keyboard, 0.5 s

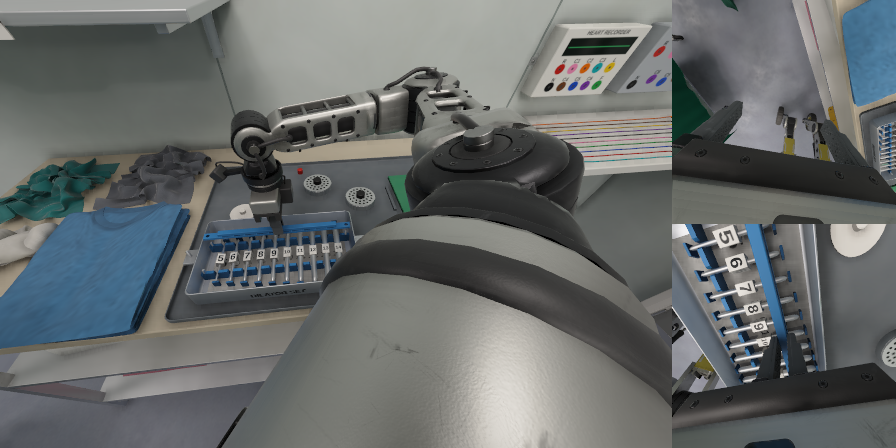R -127 390 346, 1 100 0, -11 0 99, 11. L -518 211 -73, 0 100 0, 50 0 87, 110. Base. Head -60 48. Camera 466, 0 74 67, 100 0 0

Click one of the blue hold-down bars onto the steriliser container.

R> a1 f6 s2 x11
